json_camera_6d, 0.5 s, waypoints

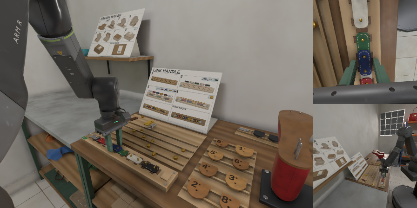R -158 157 578, 1 94 35, -58 29 -76, 35. Base. Camera 381, -1 -94 -35
{"arm": {"position": [-0.158, 0.157, 0.578], "rotation": [0.811, 0.193, -0.552, -0.585, 0.289, -0.758], "gripper": 0.035}, "base": [0.000, 0.000, 0.000]}

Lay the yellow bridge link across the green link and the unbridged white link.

{"arm": {"position": [-0.158, 0.140, 0.573], "rotation": [0.816, 0.192, -0.545, -0.578, 0.290, -0.763], "gripper": 0.033}, "base": [0.000, 0.000, 0.000]}
